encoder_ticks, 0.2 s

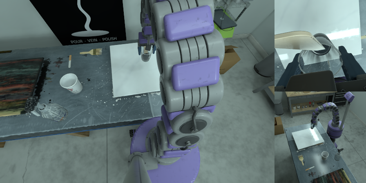R joints 4 7 -5 22 10 21 -3, 537 6 303, 11 -1 -99, -2 -100 0, 74. Torso joints 178. Base. Camera 35 132 806, 44 -6 -90, -14 -99 0
2093,2128,1993,2302,2158,2286,2016,74,178,0,0,2048

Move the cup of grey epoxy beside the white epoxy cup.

2069,2130,1990,2302,2165,2284,2014,73,178,0,0,2048
